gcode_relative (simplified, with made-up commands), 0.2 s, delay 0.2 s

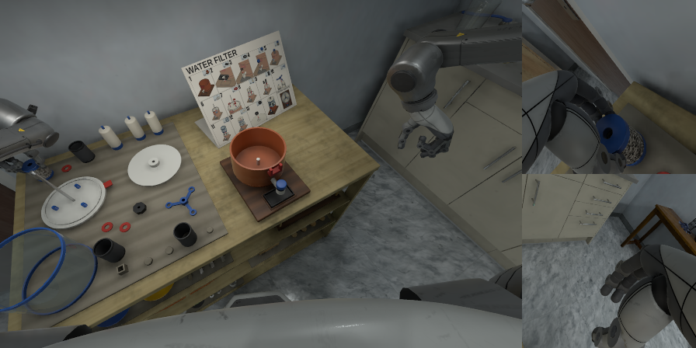R 490 -464 205, -1 0 -100, -51 -86 0, 42, tips 14 22 134, 26 79 135, 7 80 135, -11 44 71. L 642 707 70, 0 0 -100, 10 -99 0, 41, tips 14 -22 134, 26 -79 135, 6 -78 135, -11 -44 69. Base. Head -6 56. Camera 128 -6 672, 56 -6 -83, -10 -100 0

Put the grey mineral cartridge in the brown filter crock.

T1 G91 G1 X0.0 Y0.0 Z0.0 A0.0 B0.0 C0.0 S42.0
T2 G91 G1 X0.0 Y-0.5 Z13.1 A0.0 B0.0 C0.0 S25.2
T2 M100 (thumb) -0.2 -1.6 -0.2
T2 M100 (index) 0.0 1.2 -0.2
T2 M100 (middle) 0.0 1.6 -0.3
T2 M100 (ring) 0.0 0.0 -1.0
